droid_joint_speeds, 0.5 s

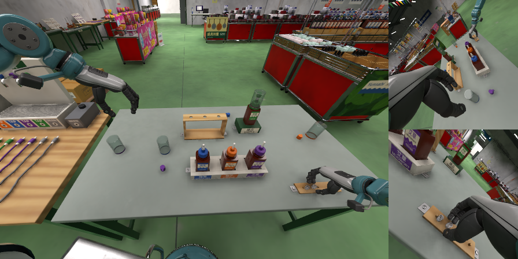R joints 101 81 -125 107 58 -25 31, 460 -406 825, 0 -1 -100, 97 25 0, 24, tips 15 27 125, 24 66 125, 6 66 125. L joints 125 79 -99 112 115 -69 -22, 437 309 1093, 0 0 -100, -57 82 0, 44, tips 15 -17 124, 24 -77 125, 7 -76 125. Torso joints 282. Base. Head 12 45. Camera 158 17 1340, 70 15 -70, 21 -98 0

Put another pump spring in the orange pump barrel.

[0.00, 0.00, 0.00, 0.00, 0.00, 0.00, 0.00, 0.95, 0.000, 0.016, 0.000, 0.000, -0.018, -0.001, 0.000, -0.015, 0.000, 0.00, 0.00, 0.00, 0.00, 0.00, 0.00, 0.00, 0.53, 0.000, 0.000, 0.000, 0.000, 0.000, 0.000, 0.000, 0.000, 0.000, 0.000, 0.000, 0.000, 0.000, 0.00, 0.00]
